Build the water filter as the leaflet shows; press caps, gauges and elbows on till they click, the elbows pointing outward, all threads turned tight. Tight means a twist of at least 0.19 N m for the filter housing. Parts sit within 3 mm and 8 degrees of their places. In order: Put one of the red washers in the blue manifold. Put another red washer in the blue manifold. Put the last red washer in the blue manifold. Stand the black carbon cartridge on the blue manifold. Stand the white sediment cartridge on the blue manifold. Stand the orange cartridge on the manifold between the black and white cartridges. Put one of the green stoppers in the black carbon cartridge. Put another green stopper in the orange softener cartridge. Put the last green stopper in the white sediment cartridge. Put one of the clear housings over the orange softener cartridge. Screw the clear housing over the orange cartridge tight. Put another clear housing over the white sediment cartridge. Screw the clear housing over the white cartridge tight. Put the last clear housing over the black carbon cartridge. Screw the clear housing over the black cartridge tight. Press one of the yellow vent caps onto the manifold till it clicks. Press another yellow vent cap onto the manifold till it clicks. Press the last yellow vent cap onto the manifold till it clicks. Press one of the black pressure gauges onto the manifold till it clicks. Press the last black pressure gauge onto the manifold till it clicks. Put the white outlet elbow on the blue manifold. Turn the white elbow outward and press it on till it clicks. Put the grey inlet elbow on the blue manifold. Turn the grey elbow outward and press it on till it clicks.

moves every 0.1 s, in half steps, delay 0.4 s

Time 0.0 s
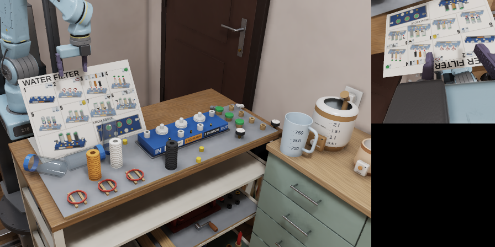C530 R413621542499600501419500442072e349541583

hold
R500494500
R500482500e500482500
R500466500e500464500
R500452500e500456500
R500450500e498458501
R500454500e498458501
R500458500e500458500
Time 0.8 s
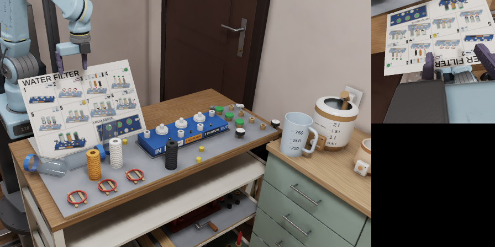C530 R413617542499600500419500442072e349537583

R500462500e502458499
R500472500e503460498
R500488500e503476498
hold
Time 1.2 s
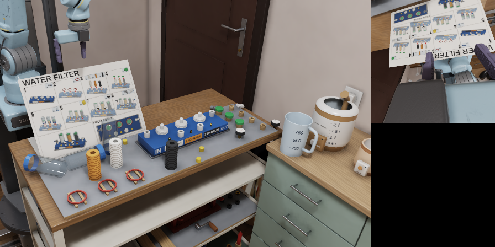C530 R413606542499600500419500442072e349528584

hold
hold
hold
hold
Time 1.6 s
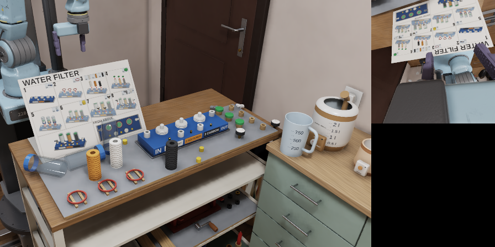C530 R413603542499600501419500442072e349522583

B500505500
B500514500
B500525500
B500535500
B500544499
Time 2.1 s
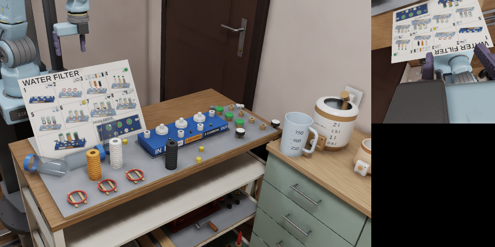C530 R414602542499600501419500442072e350522584

B500551499
B500557499
B500561499
B499564499
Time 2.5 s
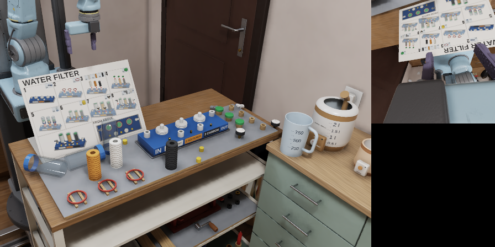C530 R425602550499600501419500442072e361522592

B499566500
B500565500
B500562499
B500558499
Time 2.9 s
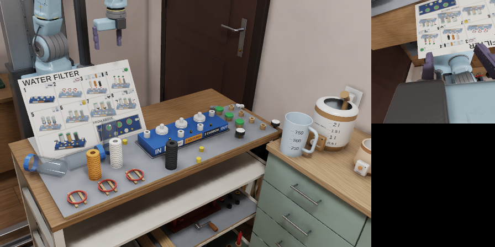C530 R446603565499600501419500442072e382522607

B500553499
B499547499
B499539500
B500529500
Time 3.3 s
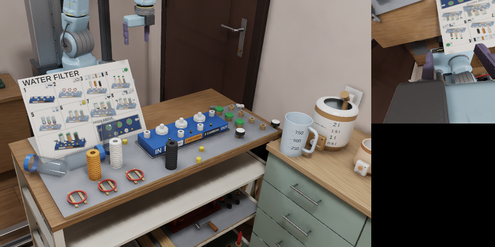C530 R469602581499600500419500442072e405522623

B500519500
B500509500
hold
hold
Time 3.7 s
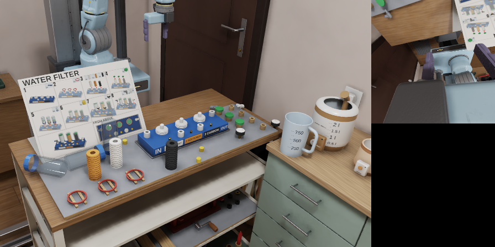C530 R483603592499600500418500442072e419522633

hold
hold
hold
R490504478500510500500
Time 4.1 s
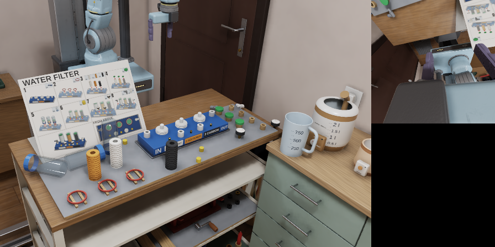C530 R484603593499600500418500442072e421522635

R479508451500522500500
R470512426500538500500
R464514414500552500500
R461514406500564500500
R461516406500570500500
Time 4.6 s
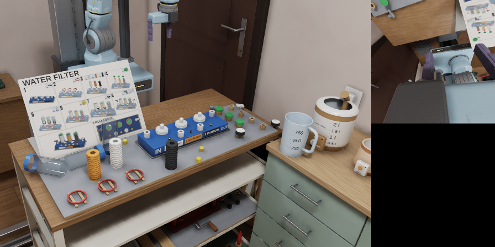C530 R483603590499600500415500447072e421523633

R463514409500576500500
R464512411500578500500
R464514414498578501500
R465514415498578501500
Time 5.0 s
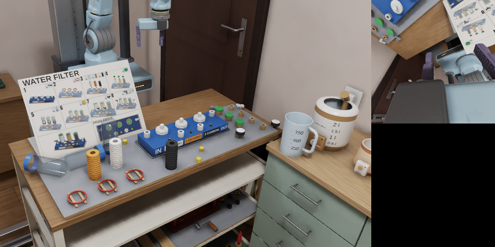C530 R475606571500600501401500485072e425524626

R465512415499580498500
R466512417499578498500
R466514417500578500500
R466514417500578500500
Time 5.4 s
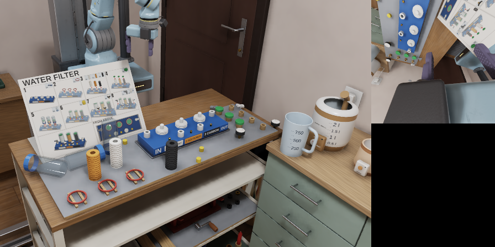C530 R467609552499600501410499543072e430528616

R465514415500576500500
R462514412500574500500
R462514408499574498500
R461514406497572499500
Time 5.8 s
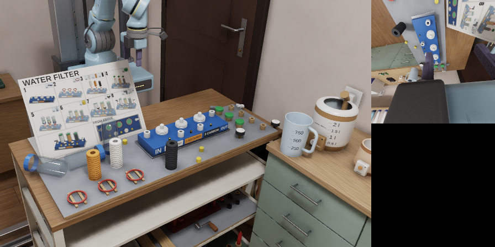C530 R460612533500600501451499587072e436534604

R461514410498562501500
R466514414500550500500
R474512433499534498500
R480508456499522498500
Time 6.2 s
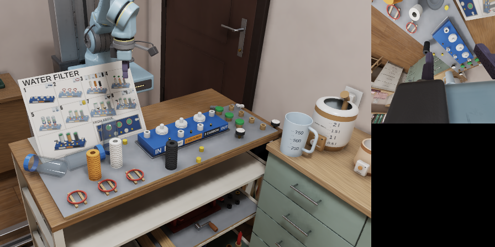C530 R451615513500600501506499600072e441544590

R491502480
R497500492
hold
hold
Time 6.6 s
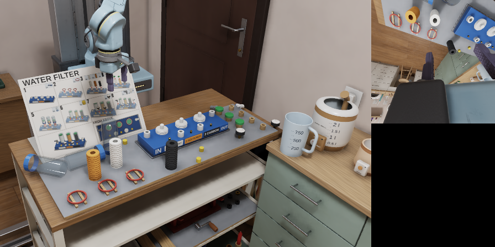C530 R444618497500600501539500592072e441554577

hold
hold
hold
hold
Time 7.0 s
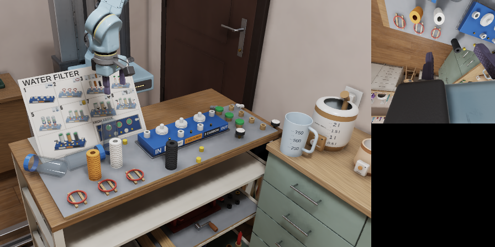C530 R444618495500600500541500591072e441555576

R506522494
R513548487499500498500
R521574481497500495500
R525590476497500492500
R528600474496500491500
R530604470495500489500
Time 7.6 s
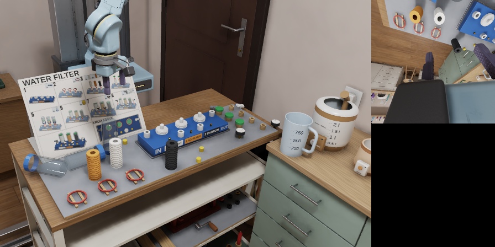C530 R445621495500600500541500591072e442557575

R531604472494498487500
R530604473495498489500
R530604473495500489500
R530604473493500490500
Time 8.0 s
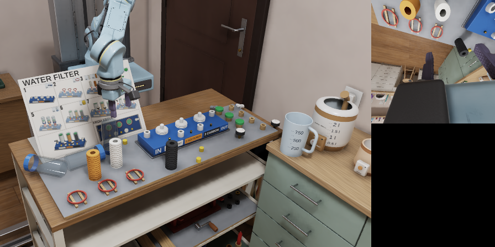C530 R450641489506600498541500591072e444567568

R528596474494498492500
R525584476496498493500
R519564482496500493500
R512542489
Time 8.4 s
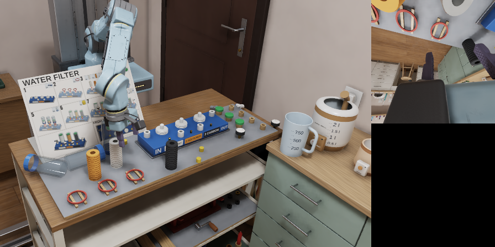C530 R456664483514599494541500591072e445581560

R507520496
hold
hold
hold
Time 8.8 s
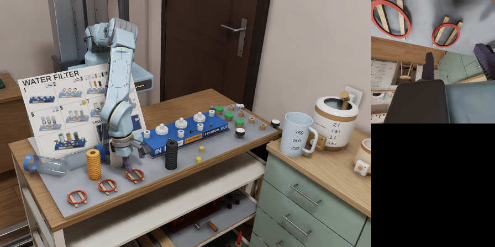C530 R461680479519598491540500591072e446592555

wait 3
R496516498502500499500
R494530494503500501500
R496532498
R503524505500500500460
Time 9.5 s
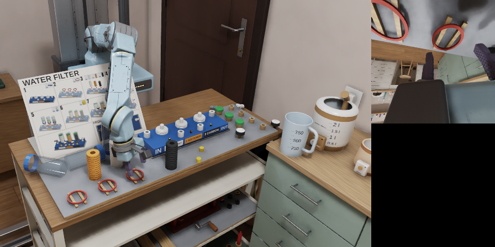C530 R462682478519598491540501592072e446593555

R503514505500500500460
R501506502500500500460
R500500500500500500460
R500498500500500500490
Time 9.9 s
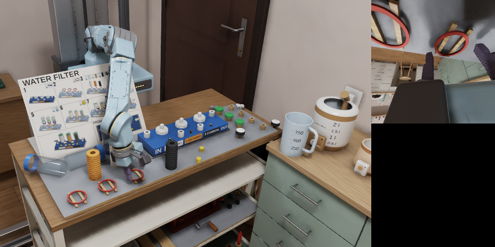C530 R461687478519598492540500592072e445597553

R500500500500500500490
R500496500500500500490
R502474506
R505452518500498500500
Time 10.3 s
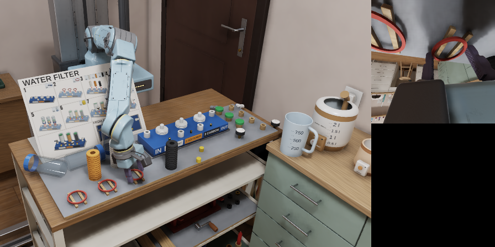C530 R461688479519598492540500592057e445598553

R517442551500494500500
R530448584500490500500
R537456605500486500500
R540462613503484501500
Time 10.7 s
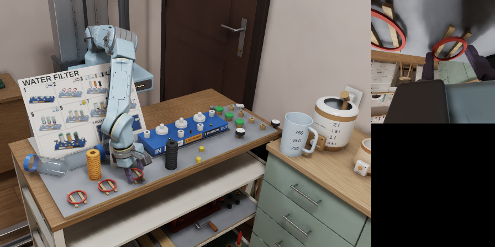C530 R462685479519598492540500592057e446592555

R541466615503484501500
R541466615500484500500
R539466616500484500500
R538472614503486501500
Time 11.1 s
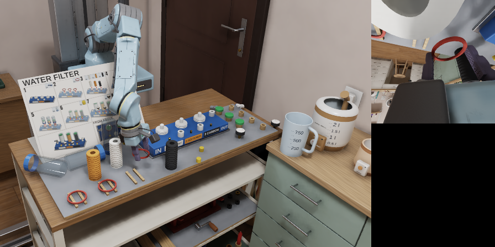C530 R468674498520598493532500595057e451572568

R535496602503488501500
R530520581500490500500
R518536548
R507538517
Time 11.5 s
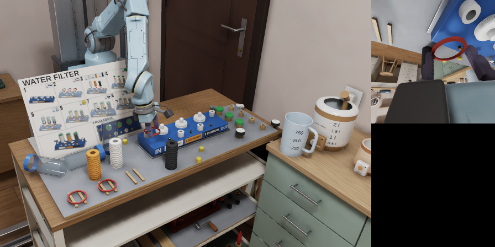C530 R477667523520598496521500598057e454557583

R500526500
hold
R500500500
hold
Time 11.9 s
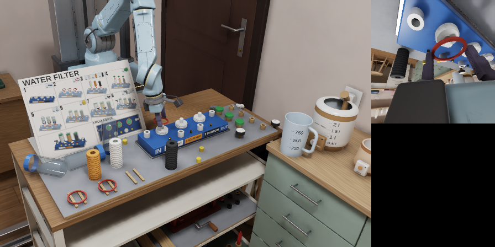C530 R482671537520598497516500599057e456556585

hold
hold
hold
hold
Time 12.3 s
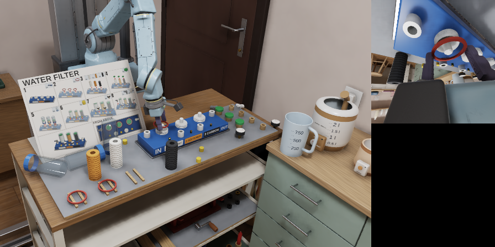C530 R482673537521598497516500599057e456557584

R500502500502500499500
R503506501504500495500
R504510499507500493500
R506510498507500493500
R504510499504500495500
R501510502
R500510500
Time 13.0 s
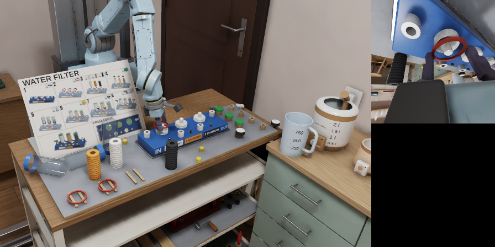C530 R482674537523597500516496599057e455558582

R500508500
R500508500
R500508500
R500510500
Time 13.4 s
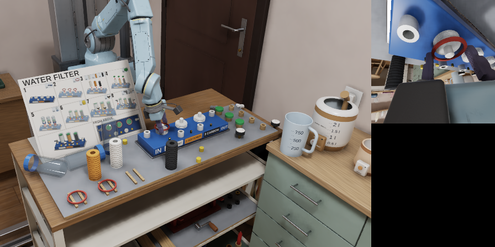C530 R483677537526597502516494599057e454559580

R500510500
R500508500
R500508500
hold
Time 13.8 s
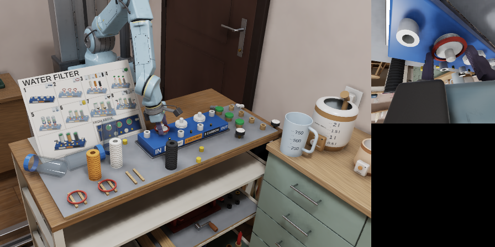C530 R483678537525597502516494599057e454561579

hold
R500502500502500499512
hold
R500502500500500500500
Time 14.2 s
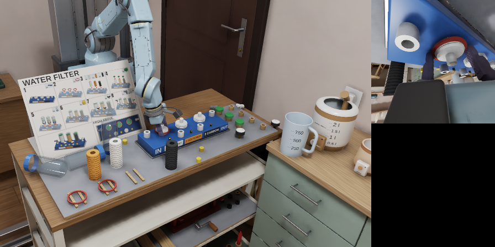C530 R483680537526597501516494599057e454562578

hold
hold
R499502498
R499498496500500500503
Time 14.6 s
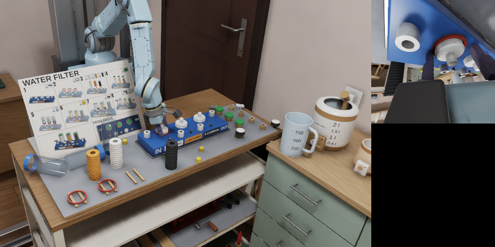C530 R483680537526597502515494599069e454562578

R496480493498496501500
R493454493497490499500
R483436478493474500500
R473428456485456503500
R464436435481442503500
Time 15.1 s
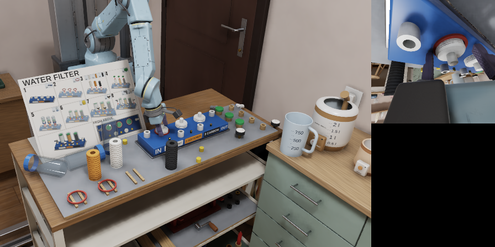C530 R482678536526597502514495599069e453561578

R458450427478432503500
R456466421478428503500
R458474420477426506500
R460480423477424506500
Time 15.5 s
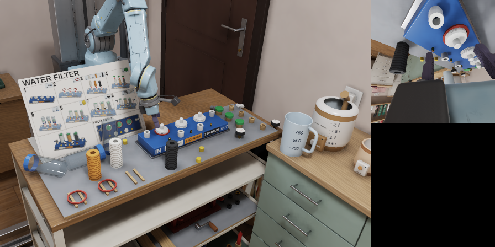C530 R477664528524597500484504599072e447554580

R461480425477424506500
R460480426477424506500e451522463
R461482428477422508500e451526463
R460486426477422508500
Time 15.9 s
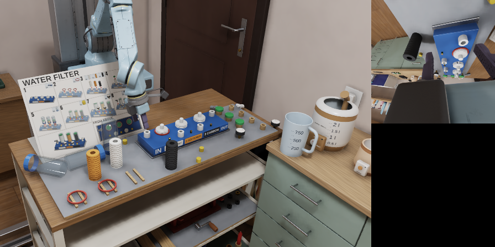C530 R468658510522597497433517572072e436556573

R462494426480424509500
R461512428480424509500
R463532431480424509500
R470558445481426511500
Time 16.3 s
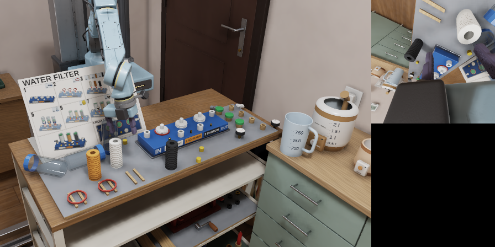C530 R459654494520598493404521519072e426562565

R483580463481428511500
R492592481483436511500
R497592492487444509500
R501576497490458507500
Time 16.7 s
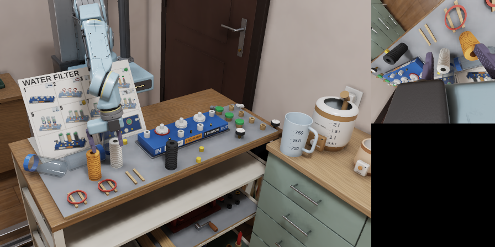C530 R451660480518598490409513460072e419575555

R500554500493474504500
R502530503497488502500
hold
hold
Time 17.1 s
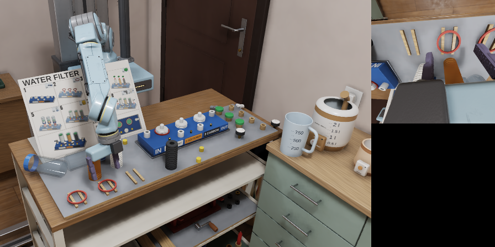C530 R450679477516598488433502426072e417587549

R500500500
hold
hold
hold
hold
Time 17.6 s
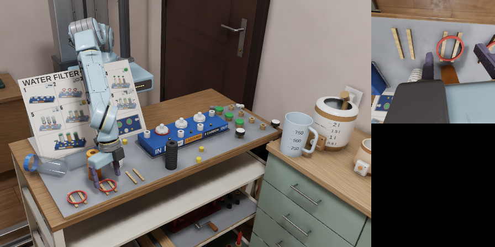C530 R450683477516598488437500422072e417589549

hold
R499514503
R497528502
R494530499
R496522493498500501460
R497512495498500501460
R499504498500500500460
R500500500500500500460
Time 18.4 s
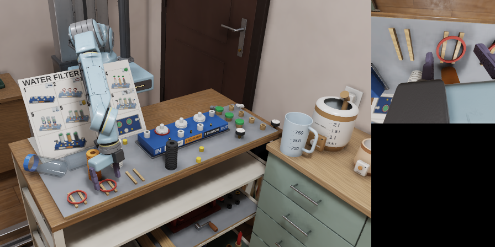C530 R450687477516598488437500422072e417592548

R500500500500500500490
R500500500500500500490
R500496500500500500490
R500472500500498500500
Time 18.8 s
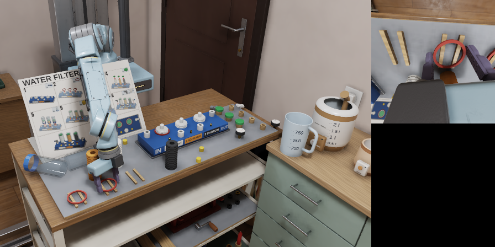C530 R449689477515598487437500422057e417593547

R501444502500496500500
R503412508501488502500
R511396519501480502500
R523400545501476502500
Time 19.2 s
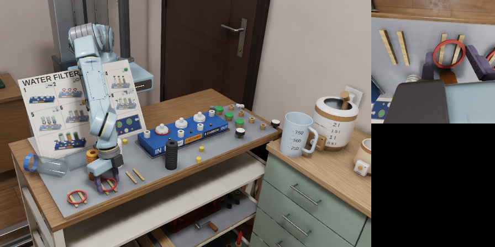C530 R449688477515598487438500422057e417592548

R537420569501472502500
R551448591502468503500
R559476605502466503500
R560498607503466501500
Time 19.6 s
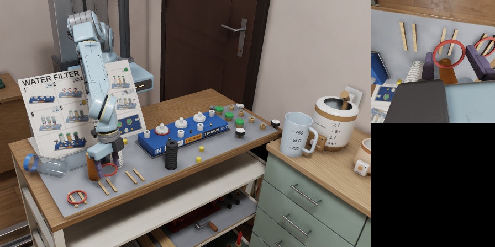C530 R451669480516598489446499416057e416577554

R560506607503464501500
R561506608503462501500
R562506610500462500500
R558506608500464500500
